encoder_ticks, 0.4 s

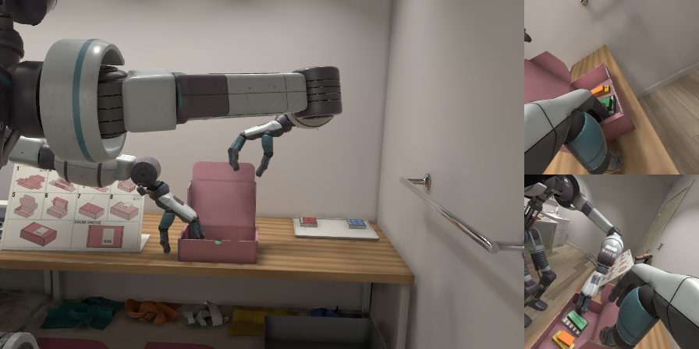R joints 124 68 -109 74 146 -88 -86, 653 -475 1063, -17 21 -96, 1 98 21, 52, tips 21 22 153, 29 94 155, 6 94 155. L joints 96 10 -97 94 69 -49 4, 561 -275 826, -1 7 -100, -11 99 7, 47, tips 21 -24 153, 30 -92 155, 6 -92 154. Torso joints 476. Base. Camera -953 -530 1329, 98 1 -17, 1 -100 3
3454,2821,808,2894,3714,1049,1066,52,21,22,153,29,94,155,6,94,155,3135,2157,946,3118,2838,1488,2099,47,21,-24,153,30,-92,155,6,-92,154,476,0,0,2048

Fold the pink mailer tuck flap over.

3457,2911,826,3001,3717,1231,1153,56,21,20,153,29,96,155,6,96,155,3134,2148,936,3106,2832,1479,2101,55,21,-24,153,30,-107,155,6,-92,154,475,0,0,2048
